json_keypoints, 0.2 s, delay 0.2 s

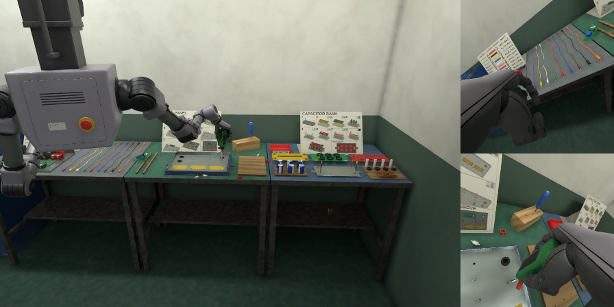R 598 -607 965, 3 4 -100, 54 -84 -1, 35, tips 16 20 124, 23 71 126, 5 71 126, -13 69 121, -32 65 109. L 459 309 1007, 0 0 -100, -100 0 0, 6, tips 16 -31 108, 22 -61 109, 5 -43 74, -11 -40 66, -27 -38 60. Base. Camera -1062 -329 1599, 90 -18 -40, -20 -98 -1
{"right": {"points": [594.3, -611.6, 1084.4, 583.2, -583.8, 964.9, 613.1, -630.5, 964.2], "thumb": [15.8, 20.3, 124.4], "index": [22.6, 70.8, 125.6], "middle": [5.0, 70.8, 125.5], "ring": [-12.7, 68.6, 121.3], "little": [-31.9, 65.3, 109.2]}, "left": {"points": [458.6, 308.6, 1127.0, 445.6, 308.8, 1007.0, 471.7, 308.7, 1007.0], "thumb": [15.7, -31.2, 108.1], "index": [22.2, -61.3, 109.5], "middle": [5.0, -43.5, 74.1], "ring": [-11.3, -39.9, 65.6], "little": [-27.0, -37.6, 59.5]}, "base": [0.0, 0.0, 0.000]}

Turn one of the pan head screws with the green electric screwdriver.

{"right": {"points": [594.9, -610.1, 1085.9, 588.0, -588.9, 966.2, 609.8, -623.0, 965.8], "thumb": [21.2, 65.3, 105.4], "index": [20.6, 44.8, 116.5], "middle": [5.0, 55.9, 120.5], "ring": [-12.7, 62.9, 119.6], "little": [-32.1, 65.2, 109.2]}, "left": {"points": [458.8, 308.4, 1127.0, 445.9, 308.5, 1007.0, 471.9, 308.4, 1007.0], "thumb": [15.8, -31.9, 108.1], "index": [22.2, -60.5, 109.4], "middle": [5.0, -43.4, 73.9], "ring": [-11.3, -39.9, 65.7], "little": [-27.3, -37.3, 58.9]}, "base": [0.0, -0.1, 0.000]}
